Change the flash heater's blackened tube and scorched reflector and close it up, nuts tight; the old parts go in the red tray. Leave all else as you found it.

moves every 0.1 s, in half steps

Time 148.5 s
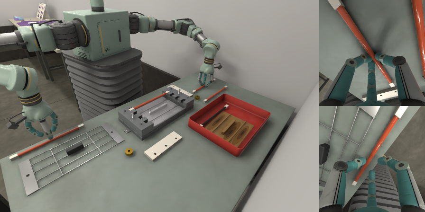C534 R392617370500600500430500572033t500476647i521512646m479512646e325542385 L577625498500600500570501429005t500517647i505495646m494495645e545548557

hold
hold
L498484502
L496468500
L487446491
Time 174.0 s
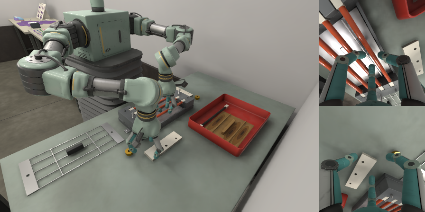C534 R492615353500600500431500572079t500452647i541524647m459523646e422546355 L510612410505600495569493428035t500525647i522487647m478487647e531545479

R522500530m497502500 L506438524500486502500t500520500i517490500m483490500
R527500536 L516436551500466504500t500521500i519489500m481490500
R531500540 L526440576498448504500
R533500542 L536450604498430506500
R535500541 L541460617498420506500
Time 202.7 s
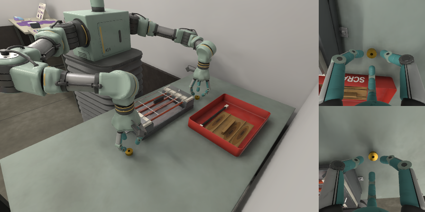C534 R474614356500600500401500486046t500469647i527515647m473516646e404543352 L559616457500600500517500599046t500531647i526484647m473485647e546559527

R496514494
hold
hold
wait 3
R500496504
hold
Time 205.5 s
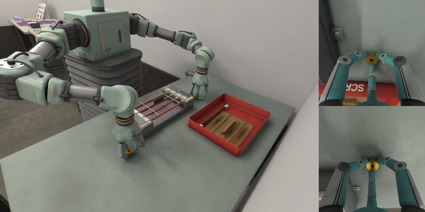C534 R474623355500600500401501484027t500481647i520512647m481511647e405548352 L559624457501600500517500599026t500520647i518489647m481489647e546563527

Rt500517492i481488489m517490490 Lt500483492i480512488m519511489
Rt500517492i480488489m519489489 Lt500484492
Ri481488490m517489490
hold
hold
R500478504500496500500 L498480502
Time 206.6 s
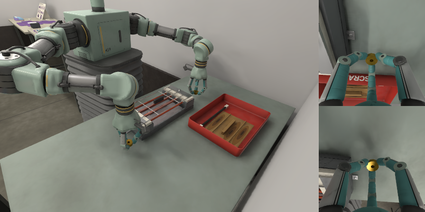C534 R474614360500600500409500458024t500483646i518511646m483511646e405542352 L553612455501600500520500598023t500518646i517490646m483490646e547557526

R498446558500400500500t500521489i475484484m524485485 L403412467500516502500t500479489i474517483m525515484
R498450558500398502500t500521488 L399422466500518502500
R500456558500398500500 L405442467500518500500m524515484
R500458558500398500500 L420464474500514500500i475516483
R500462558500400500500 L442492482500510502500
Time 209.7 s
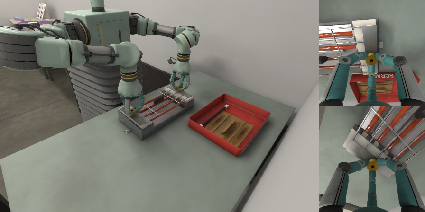C534 R473603392500600500579500439023t500483646i518511646m483511645e416529354 L530603446500600500534500594022t500518646i517490646m483490646e546553514

Ri475483484m523484485
R498500502
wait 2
R498500502500534500500 L498498502500536498500
R498500504500570500500 L500498502500574498500
R498500504500610500500 L500498502500616498500
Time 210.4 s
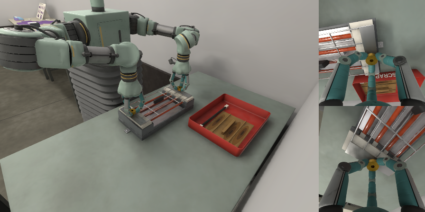C534 R473603392500600500570500429023t500483646i519510646m483510645e416530354 L530603446501600500548500588022t500518646i517490646m483490646e546552514

R500500504500632500500 L500498502500636500500e502472498
R500500504500644500500 L500498502500646500500
R502500504500648500500 L500498502502650500500
R502500504498648500500 L500498502502650500500
R502500502498648500500 L500498502502650500500
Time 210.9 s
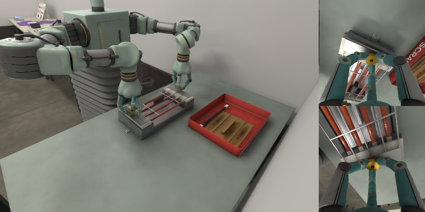C534 R473603392500600500480500402023t500483646i519510646m484510645e415535354 L530603446501600500600499506022t500518646i517490646m483490646e546545515

R502500502500648500500 L500498502500650500500i476518483
R502500500500648500500 L500500502500652500500
R502500500500648500500 L500500502500652500500
R502500500500648500500t501521489i473485484m522484485 L500498502500652500500
R502500498500648500500 L500498502500650500500
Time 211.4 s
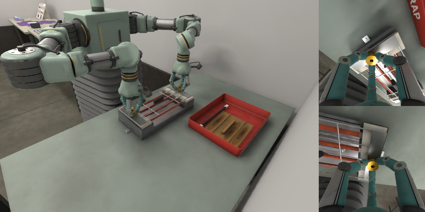C534 R474603393500600500405500467023t500483646i519509646m484510645e415542353 L530604446500600500553500415022t500518646i516490646m483490646e546537514

R500500498500648500500 L500498502500650500500
R500500498500648500500 L498498502500650498500
R500500498500648500500 L498498502502652498500
R498500498500648500500 L498498502502652498500
R498500498500648500500 L500500502502652500500
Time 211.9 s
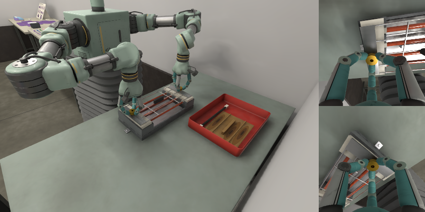C534 R474603392501600500424501565023t500483646i519510646m483510645e415549354 L529604446501600500451500413022t500518646i516490646m483490646e545530513

R496500498500648500500 L500498502500650500500
R496500498500648502500 L500498502500650500500
R496500498500648500500 L500498502500652500500
R496500498500648500500 L500498502502652500500
R494500500500646500500 L500498502502652498500
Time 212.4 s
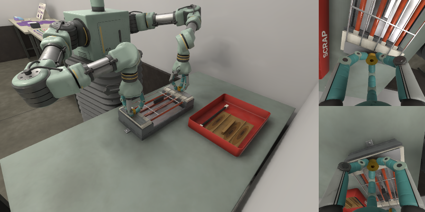C534 R474604392500600499519501598023t500483646i519510646m483510645e415556354 L530604446500600500400500502022t500518647i517490646m483490646e544525512

R494500500500644500500 L498498502500648498500
R494500502502636500500e500526506 L500498502500640498500
R494500502500620500500t501516493i479488489m518488490 L500500504500622500500t500483492i482514489m518511490
R496500502500580500500t500505498i493496497m507497497 L500500502502584500500t500494498i493505497m506504497
R498500502500542500500t500499500i501500500m500502500 Lt500501500i501500500m499500500
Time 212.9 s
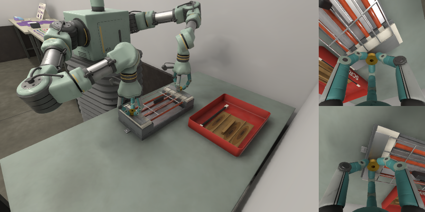C534 R473604391500600500589500546023t500484646i519511647m483509646e415561355 L530604446500600500442501582023t500519647i517490647m483490646e543521512

Rt500497500i501500500m498502500 Lt500502500i501499500m498499500
Rt500496500i502501500m497502500 Lt500503500i502499500m498498500
Rt500496500i502501500m497502500 Lt500504500i503498500m497498500
Rt500493500i503502499m496502500 Lt500506499i504498499m496498500
Ri502502500 Lt500504500i503498500
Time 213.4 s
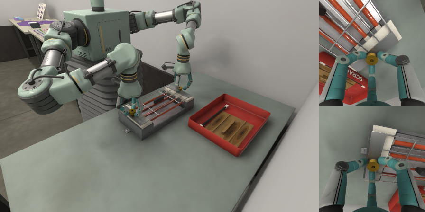C534 R473604391500600500592500540033t500478646i523513647m479512646e415562356 L530604446501600500448500585033t500525647i521488646m479488646e543521511

Ri500501500m498501501 Lt500502500i502499500
hold
L498496502
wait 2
R498498502500466500500 L498498502498466500500
R498496504500430500500 L498498502498430500500
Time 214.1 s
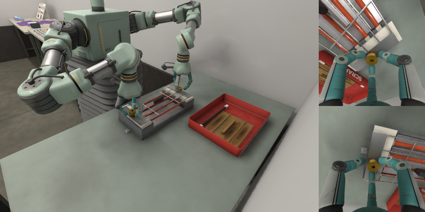C534 R473604391500600500588500548037t500474646i523513647m477513647e415562356 L530604446501600500441500581037t500527647i523487646m477487646e543521511

R498496504500392500500 L498498504498390500500
R500496504500372500500 L498496504500370500500
R500496502498362500500 L500496504500358500500
R500496502498358500500 L500496502498356500500
R500496502500358500500 L500496502498354500500
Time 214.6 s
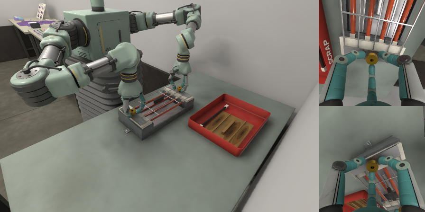C534 R473604392500600499515501599037t500474646i523513647m477513647e415554354 L530604446501600500400501501037t500527647i523487646m477487646e544524512

R500494504500358500500 L498496502498354500500
R500494504500358500500 L498496502500354500500e506534504
R500496504500358500500 L498496502500354500500
R500496504500356500500 L498498502500354500500
R500498502500356500500 L498498502498354500500
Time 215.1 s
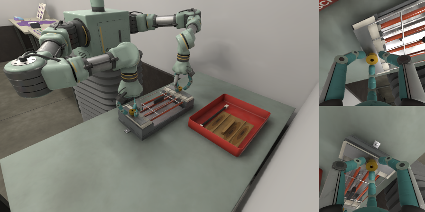C534 R473603392500600500424500565037t500474646i523513647m477513647e415547353 L530603446500600500449500414037t500527647i523487646m477487646e545530514

R498496502500356500500 L500498502498354500500
R498498502500358500500 L500498502498354498500
R498496502500358500500 L498498502500354500500
R500498502500358500500 L498498502500354500500
R500498502500356500500 L498498502498354500500
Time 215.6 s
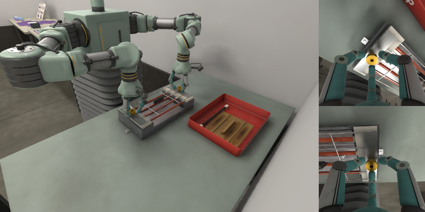C534 R473603392500600500405500469037t500474646i523513647m477513647e415540353 L530603446500600500549500413037t500527647i523487646m477487646e546536514

R498498502500356500500 L498498502498354500500
R498496502500356500500 L498498502500356500500
R498496502500358500500 L498496502500356500500
R500496502500358500500 L498498502500354500500
R500498502500358500500 L498498502498354500500
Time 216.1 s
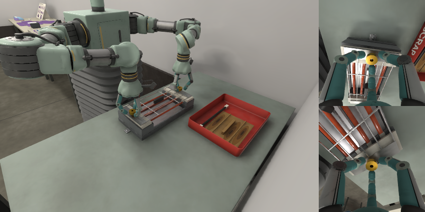C534 R473603392500600499476499403037t500474646i523513647m477513647e415534354 L530603446501600500600499497037t500527647i523487646m477487646e546542515

R498498502500356500500 L498498502498354500500
R498498502500356500500 L500498502498354500500
R498496502500356500500 L500498502500354500500
R498496502500360500500t500504500i497498500m504498500 L498498502500356500500t500495500i497502500m503501501
R500496502500370500500i496497500m504497500 L498498502500366500500i496502500
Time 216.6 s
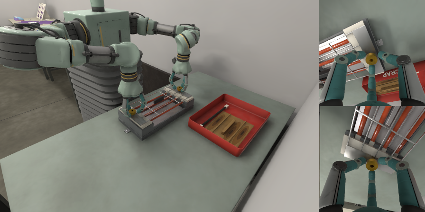C534 R473603392500600500570500429034t500476646i522513647m479513647e416528354 L530603446501600500553500585034t500524647i521487647m478487647e546550515

R500498502500386500500t500504500i496497500m505497500 L498498502498384500500t500495500i496502500m504502500
R500498502500422500500t500504500i496497500m505497500 L498498502498422500500t500495500i496503500m505503500
R498498502500464500500t500504500i496498500m505497500 L498498502500464500500t500495500i496503500m505503500
R498496504500522500500t500499500i499500500m501500500 L500496502500522500500t500499500i500501500m502501500
R498498504500572500500t500507497i490494495m511495495 L498498502500572500500t500492496i490505495m510506495
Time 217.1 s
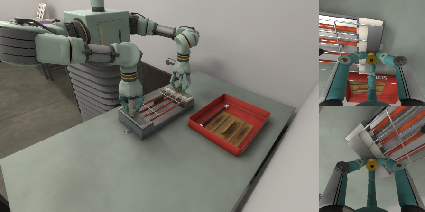C534 R473603392500600500590500457027t500478647i518511647m482510648e416526355 L530603446500600500521500598026t500520647i519489647m481489647e546554514

R498498502500612500500t500515492i480488488m521489487 L498498502500614500500t500484491i480511488m519511488
R498498502500636500500t500518491i478487486m523486485 L498498502500636500500t500481490i477513486m523513486
R498496502500648500500 L498496502502648500500
R500496502500654500500m521487487 L498496502500652500500i479514487m522512487
R500496502500654500500t500517492i477488486m522487486 L498496502500654500500
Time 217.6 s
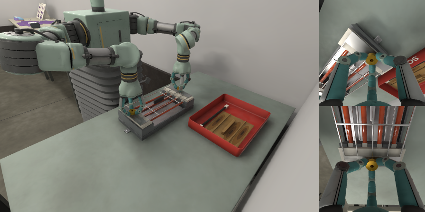C534 R473604392500600500515500401023t500480646i517509646m484509646e416531354 L530604446500600500593500538023t500518646i516489646m482491646e546546515

R500496502500654500500t500519490i474487484m524485484 L498496502500654500500i479515486m523512485
R500496502498654500500 L498496502500654498500t500480489i476516484m526513483
R500496502498654500500i475487484 L500496502500654498500
R500496502498654500500m525487483 L500496504500654500500
R498496502500654498500 L500496504502654500500m525513484
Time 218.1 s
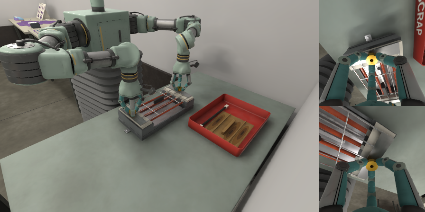C534 R473604392500600500419500441023t500480646i516509646m483508646e415538353 L530604446500600500576499435022t500518646i516489646m483490646e546538515

R498496500500654498500 L500496504502654500500
R498496500500654500500 L500496502502654498500i477517484
R498496500500654500500 L500496502500654500500e498478498
R498496500500654500500 L500496502500652500500
R498496500500654500500 L500496504500652500500
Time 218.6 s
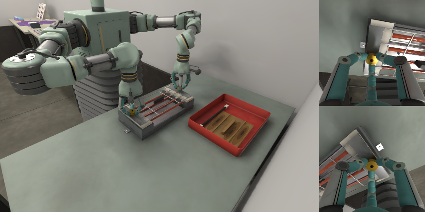C534 R473604392501600500411501545023t500481645i516510646m483509646e415545353 L529604446500600500477500403022t500519646i516490646m483490646e546532514

R498496500500654500500 L500496504500654498500
R498496500500656502500 L500496502500654498500
R498496500500656502500i476485484m526487483 L500496502500654500500
R498496502500654500500 L500496502502654500500
R498496502500654500500 L500496502502654500500
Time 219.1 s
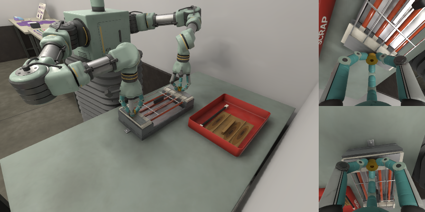C534 R474604392500600500500500600023t500481645i517509646m484509646e415553354 L530604446500600500403500476022t500519646i516490646m483490646e545527513

R496496502500654500500 L500496502500654498500
R496496500500654500500 L500496502500654498500i478517484
R496496502500654500500 L500496502500654500500
R498496502500652500500 L500496502500652500500
R498496502500642500500 L498496502502642500500
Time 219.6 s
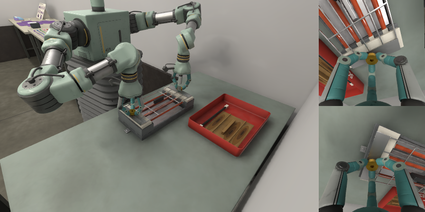C534 R473604392501600500589500546023t500481645i517509646m484510646e415561355 L530604446500600500434500575022t500519646i517491646m484490646e544522512

R498496502500624500500t500514494i481489489m520489489 L498496502500624498500t500484492i482513489m519510489
R498496502500584500500t500505498i493496497m507496497 L498496502500584498500t500494498i493505497m507504497
Rt500499500i500501500m499500500 L498496502500544500500t500501500i501500500m499500500
Rt500498500i501501500m498501500 Lt500502500i502499500m498499500
Rt500497500i502502500m497501500 Lt500503500i502499500m498498500
